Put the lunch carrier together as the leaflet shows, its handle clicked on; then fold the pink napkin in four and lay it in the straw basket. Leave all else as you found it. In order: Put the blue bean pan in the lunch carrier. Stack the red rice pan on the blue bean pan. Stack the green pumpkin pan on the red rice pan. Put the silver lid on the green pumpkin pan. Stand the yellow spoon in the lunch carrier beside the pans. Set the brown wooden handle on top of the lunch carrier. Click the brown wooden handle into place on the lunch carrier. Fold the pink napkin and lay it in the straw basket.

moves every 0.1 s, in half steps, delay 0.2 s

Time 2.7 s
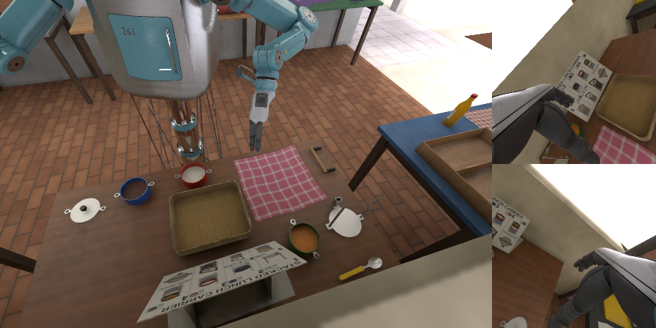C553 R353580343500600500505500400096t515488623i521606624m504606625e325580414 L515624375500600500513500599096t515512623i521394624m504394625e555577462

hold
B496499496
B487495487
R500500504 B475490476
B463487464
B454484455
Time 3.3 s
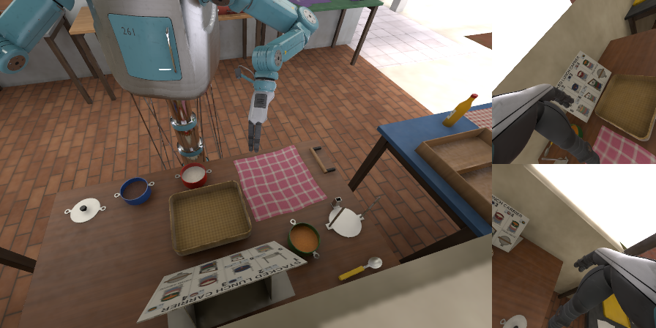C553 R351580346500600501503501400096t515488623i521606624m504606625e324580418 L514624375500600500514500599096t515512623i521394624m504394625e555577463

B447482448
B443481445
B443481444
B446481447
B451483452
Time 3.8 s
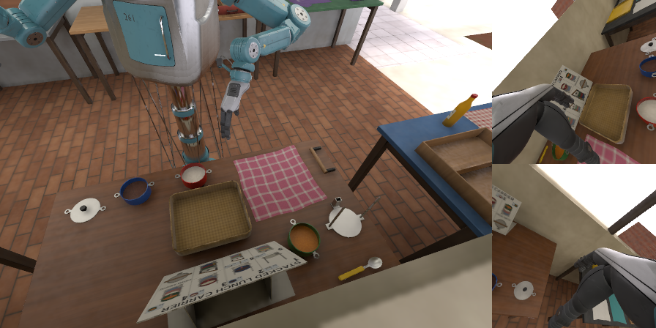C553 R327580390500600500485500401096t515488623i521606624m504606625e314580465 L493624390500600500532500595096t515512623i521394624m504394625e549577468

B459486459
B469489469
B481493481
B493498492
hold
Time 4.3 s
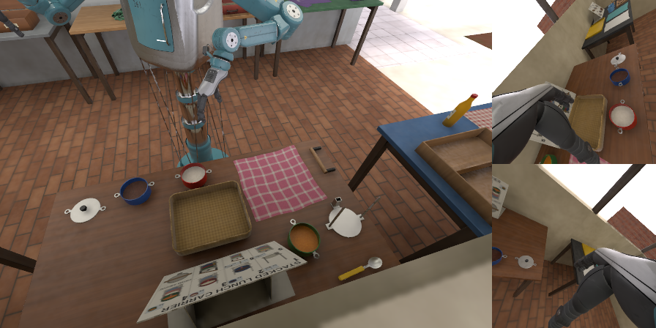C553 R313579437500600500468500405096t515488623i521606624m504606625e312580512 L475623408500600500548500588096t515512623i521394624m504394625e544577474

hold
hold
hold
hold
hold
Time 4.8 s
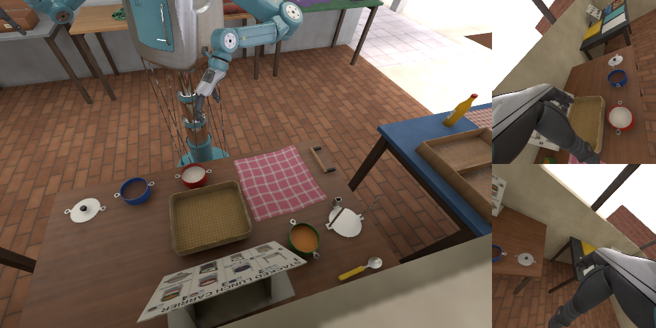C553 R312580439500600501467500406096t515488623i521606624m504606625e312580515 L474624408500600500549500587096t515512623i521394624m504394625e544577474

hold
hold
hold
hold
R500504500 L500504500
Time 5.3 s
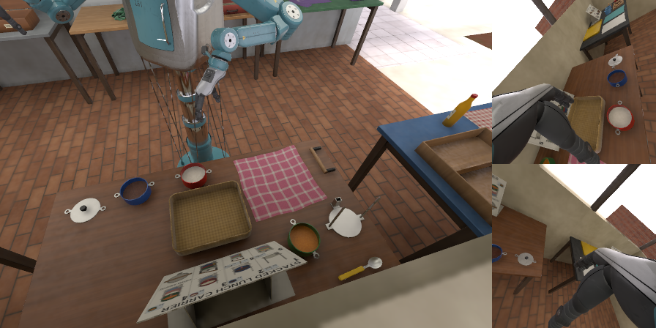C553 R312580439500600500467500406096t515488623i521606624m504606625e312580515 L474624408500600500549500587096t515512623i521394624m504394625e544577474

R500514498e500512500 L500514498e496522504
R500522500e498522500 L500522500e494538506
R500532500e498532498 L500530500e494546506
R500538500e498538500 L500538500e494550504
R500546500e498544500 L500546500e494554506
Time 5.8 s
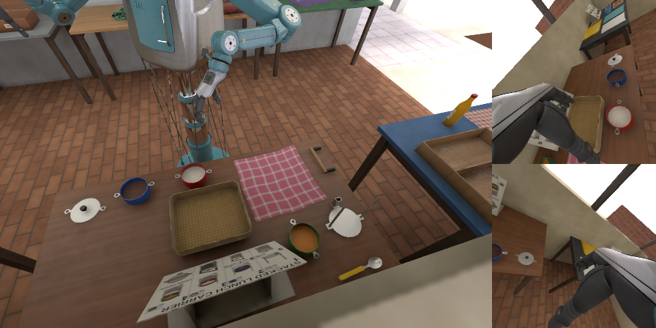C553 R312582439500600500467500406096t515488623i521606624m504606625e312582515 L474627408500600500549500587096t515512623i521394624m504394625e543581475

R500552500e498548504 L500554500e492556506
R500554500e500550504 L500554500e492554506
R500548500e500546502 L500548500e494550504
R500542500e498542498 L500542500e496546502
R500542500e498542498 L500540500e496546502
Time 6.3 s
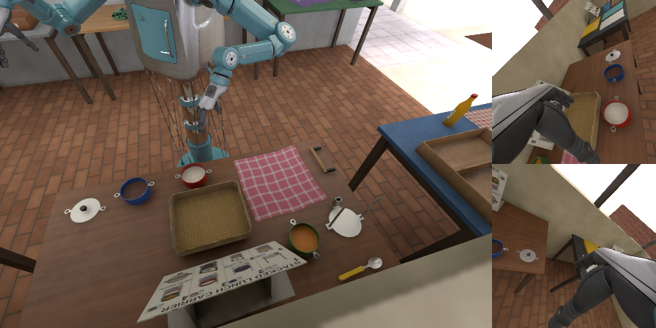C553 R312595439500600500467500406096t515488623i521606624m504606625e312594516 L474639408500600500549500587096t515512623i521394624m504394625e541596477

R500540500e498542498 L500540500e496546502
R500542500e498542498 L500542500e496546502
R500540500e496542496 L500540500e496546502
R500544500e496544496 L500542500e496546502
R500544498e498544498 L500544500e496548502
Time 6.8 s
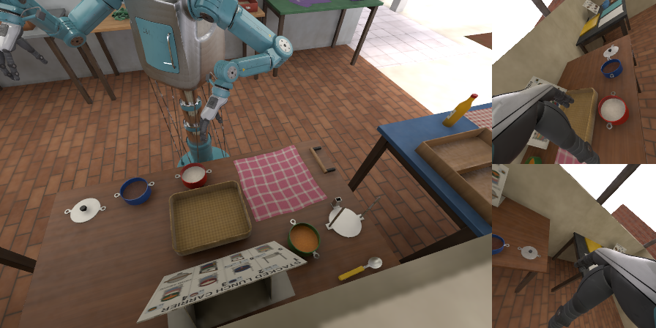C553 R312606439500600500467500406096t515488623i521606624m504606625e311606516 L474651408500600500549500587096t515512623i521394624m504394625e540608478

R500544500e498544496 L500544500e496546502
R500542500e496544496 L500544500e496546502
R500544500e496546498 L500544500e496548502
R500546500e496546498 L500544500e494548502
R500546500e496546498 L500544500e494546502
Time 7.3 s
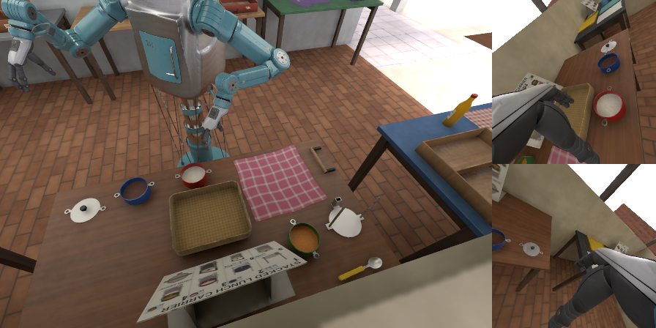C553 R312618439500600500467500406096t515488623i521606624m504606625e310618515 L474662408500600500549500587096t515512623i521394624m504394625e540620478

R500544500e496544496 L500544500e496546502
R500544500e496546496 L500546500e494546502
R500546500e496546496 L500546500e494546502
R498546500e496546496 L500544500e494546502
R498544500e494546496 L500544500e494546504
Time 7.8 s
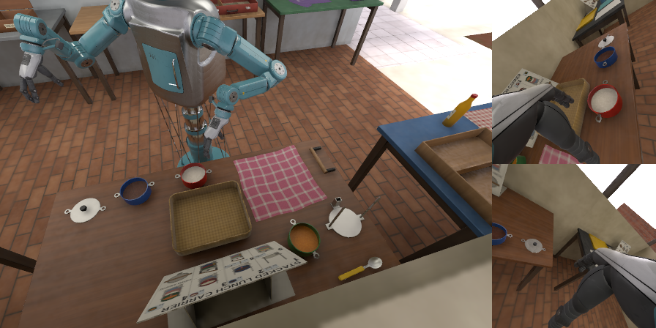C553 R312630439500600500467500406096t515488623i521606624m504606625e309630514 L474674408500600500549500587096t515512623i521394624m504394625e538633479

R500542500e494544494 L500544500e494546504
R500542500e494544494 L500544500e494546504
R500540500e494544494 L500540500e494544504
R500534500e492538492 L500534500e494542502
R502524500e492530492 L500524500e496534502
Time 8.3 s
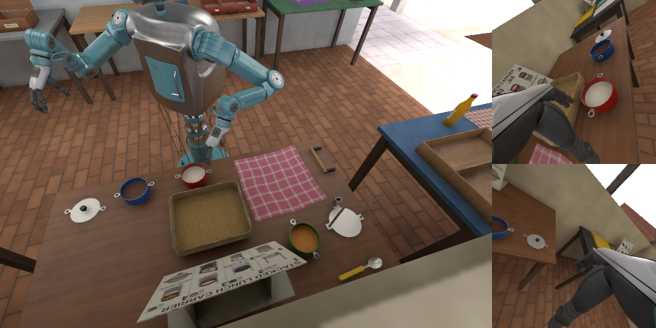C553 R312642439500600500467500406096t515488623i521606624m504606625e307643513 L474686408500600500549500587096t515512623i521394624m504394625e537645481

R502514500e494518496 L500514500e496522502
R500504502 Le496510502
hold
hold
hold
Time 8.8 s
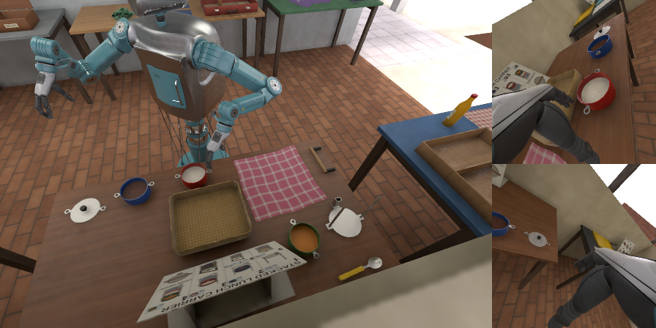C553 R312647439500600500467500406096t515488623i521606624m504606625e306649512 L474691408500600500549500587096t515512623i521394624m504394625e536653481

L500502500
hold
R500502500 L490498494502496500500t500495501i500505501m500506500
L471490481506486502500t500489501i500511501m500511500
L448484468508476502500t500489501i500512501m500512500
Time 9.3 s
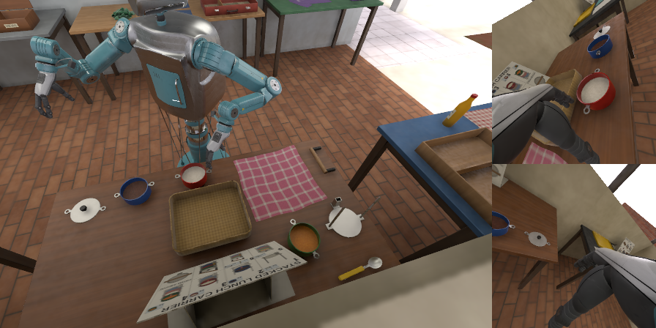C553 R312647440500600500467500406096t515488623i521606624m504606625e306649512 L474692408500600500549500587096t515512623i521395624m504394625e536653481

L430488459512468501500t500487500i500511500m500512500e475510367
L422492454514464501500t500488500i500511500m500512500e472488343
L426496452512462501500t500488500i500511500m500512500e449498360
L428496453512462501500t500488500i500511500m500512500e419530396
L418496452512462503500t500489500i500511500m500512500
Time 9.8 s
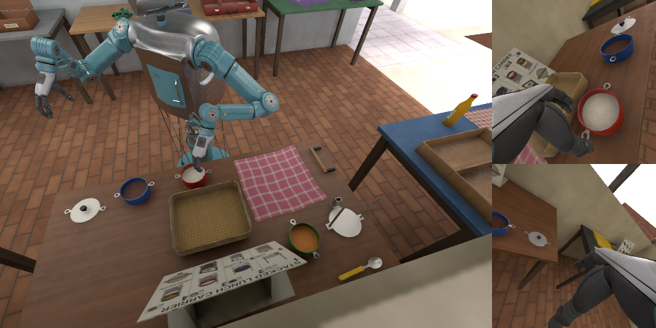C553 R312647439500600500467500406096t515488623i521606624m504606625e306649512 L458689399498600510525491596064t515493624i521414626m504413625e530655454

L407498446514458503500t500490500i500512500m500512500
L401500443516456503500t500491500i500512500m500511500
L401500443514456503500t500491500i500506500m500505500
L403500445514456503500t500497500i500504500m500504500
L407502446514456501500t500496500
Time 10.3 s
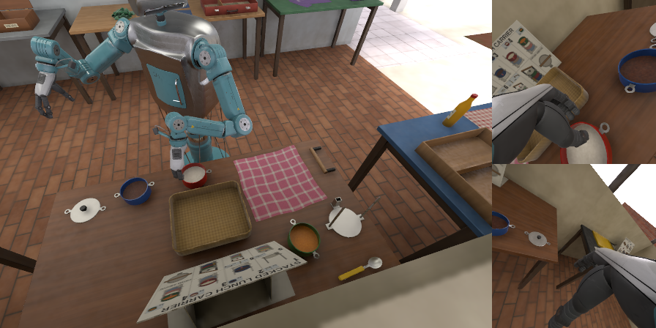C553 R312647439500600500467500406096t515488623i521606624m504606625e306649512 L435689385490597521487478597031t515477625i521432626m504432625e500666431

L411504448514458501500t500497499i500504499m500502499
L415508448512460501500t501490498i500507498m500504499
L420512452512460503500t500499500i500499500m499500500
L424518454510462504500i500497501m500499501e413450476
L436524461508470502500e437448475
